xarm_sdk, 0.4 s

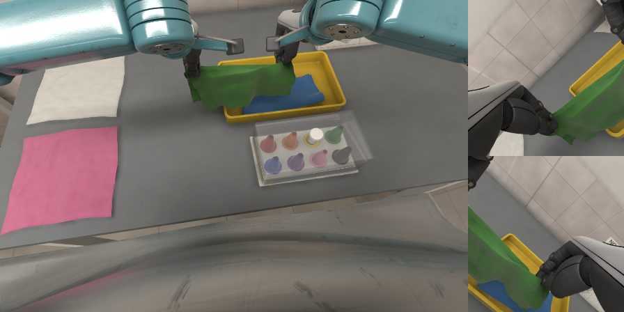R 476 -168 191, 3 0 -100, 100 -1 3, 0, tips 11 51 120, 22 51 124, 4 62 124. L 479 21 192, 3 1 -100, -100 1 -3, 0, tips 11 -46 125, 21 -44 123, 3 -57 126. Base. Head -9 66. Camera 118 -9 545, 40 -6 -91, -15 -99 0
right.set_servo_cartesian([475.6, -168.2, 191.4, 178.1, 0.0, 89.5])
right.set_gripper_position(0)
right.move_thumb(11.0, 51.1, 119.9)
right.move_index(21.8, 51.2, 123.8)
right.move_middle(3.7, 62.5, 124.2)
left.set_servo_cartesian([478.7, 20.6, 191.7, -178.2, 0.3, -90.5])
left.set_gripper_position(0)
left.move_thumb(11.3, -45.5, 124.5)
left.move_index(21.0, -43.9, 123.3)
left.move_middle(3.0, -57.0, 126.4)
base.move(0.0, 0.0, 0.0)
head.move(-8.6, 65.8)

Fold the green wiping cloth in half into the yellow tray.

right.set_servo_cartesian([475.2, -214.8, 189.9, 178.2, 0.1, 89.5])
right.move_thumb(18.3, 70.1, 109.5)
right.move_index(19.7, 36.9, 116.8)
right.move_middle(4.6, 54.4, 121.0)
left.set_servo_cartesian([478.3, -25.9, 190.2, -178.1, 0.3, -90.5])
left.move_thumb(18.7, -79.5, 107.8)
left.move_index(17.9, -26.1, 113.3)
left.move_middle(4.7, -41.8, 119.4)
base.move(0.0, -0.1, 0.0)
